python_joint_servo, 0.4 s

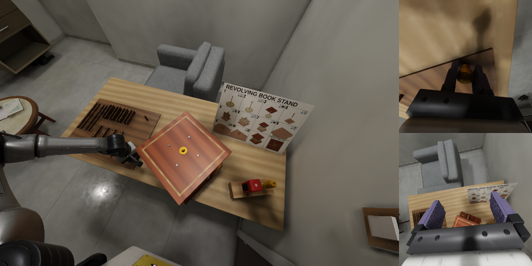R joints 129 -2 -96 45 -86 85 -132, 647 29 726, 64 0 -77, 0 -100 0, 94. L joints 72 74 -122 112 -119 49 111, 328 426 39, 0 1 -100, -87 50 0, 31. Torso joints 436. Base. Head 17 63. Camera 220 18 765, 43 13 -89, 30 -95 0
right.servo_j([2.248, -0.042, -1.681, 0.787, -1.506, 1.482, -2.312])
right.gripper.move(0.094)
left.servo_j([1.260, 1.295, -2.122, 1.955, -2.078, 0.849, 1.933])
left.gripper.move(0.031)
torso.move(0.436)
base.move(0.000, 0.000, 0.000)
head.move(0.302, 1.101)

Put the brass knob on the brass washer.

right.servo_j([2.248, -0.042, -1.681, 0.785, -1.506, 1.482, -2.312])
left.servo_j([1.403, 1.437, -1.998, 2.163, -1.958, 1.105, 1.877])
left.gripper.move(0.001)
